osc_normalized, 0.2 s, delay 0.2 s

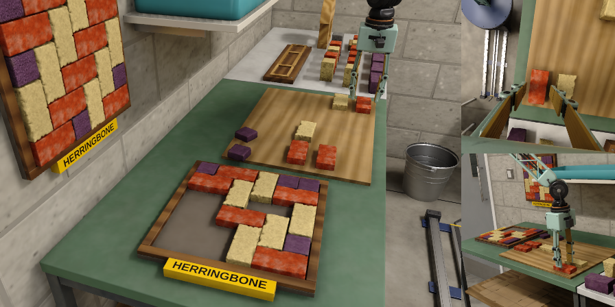R 586 -573 67, 0 0 -100, 100 2 0, 66. Base. Camera 621 846 622, 27 -81 -52, -95 -32 1

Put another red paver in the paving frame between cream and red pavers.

[0.001, 0.000, -0.017, 0.000, 0.000, 0.000, 0.24, 0.000, 0.000, 0.000]
